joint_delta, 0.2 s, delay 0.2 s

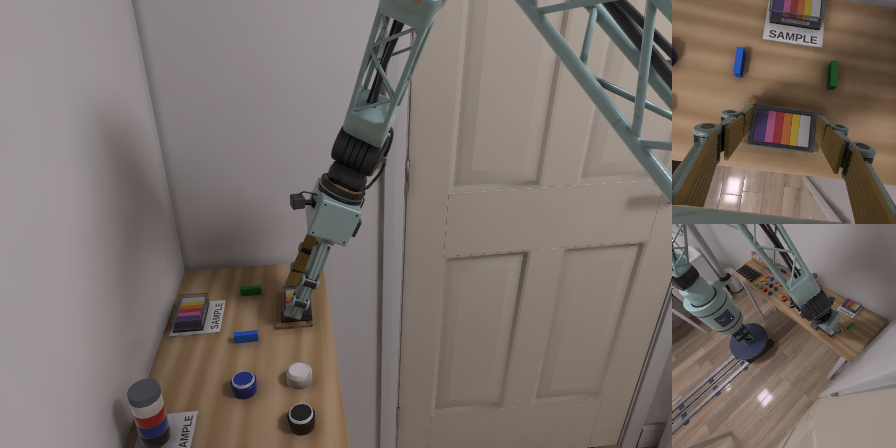R joints -19 48 101 47 32 -111, 783 404 44, 0 41 -91, 100 -1 0, 93. Torso joints 148. Camera -65 392 618, 89 -8 -44, -11 -99 -3

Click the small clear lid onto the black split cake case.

R500503500505498494490
